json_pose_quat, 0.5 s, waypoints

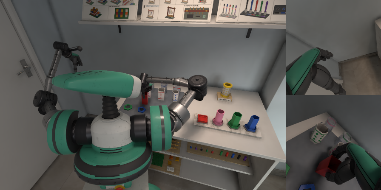R 580 -140 84, 0 1 -100, 99 -16 -1, 41, tips 15 18 125, 23 74 126, 6 74 125, -10 40 66, -22 39 59. L 669 328 287, 0 0 -100, -100 0 0, 96, tips 15 12 123, 21 -106 124, 4 -106 125, -13 -107 122, -28 -104 102. Base. Camera -380 -150 784, 81 2 -59, -1 -100 -5
{"right": {"position": [0.580, -0.140, 0.084], "rotation": [0.003, -0.762, -0.647, 0.000], "gripper": 0.041, "thumb": [0.015, 0.018, 0.125], "index": [0.023, 0.074, 0.126], "middle": [0.006, 0.074, 0.125], "ring": [-0.010, 0.040, 0.066], "little": [-0.022, 0.039, 0.059]}, "left": {"position": [0.669, 0.328, 0.287], "rotation": [0.001, 0.706, -0.708, -0.001], "gripper": 0.096, "thumb": [0.015, 0.012, 0.123], "index": [0.021, -0.106, 0.124], "middle": [0.004, -0.106, 0.125], "ring": [-0.013, -0.107, 0.122], "little": [-0.028, -0.104, 0.102]}, "base": [0.000, 0.000, 0.000]}

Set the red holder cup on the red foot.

{"right": {"position": [0.578, -0.140, 0.085], "gripper": 0.023, "thumb": [0.016, 0.038, 0.120], "index": [0.023, 0.063, 0.124], "middle": [0.006, 0.065, 0.123], "ring": [-0.010, 0.040, 0.063], "little": [-0.021, 0.039, 0.056]}}
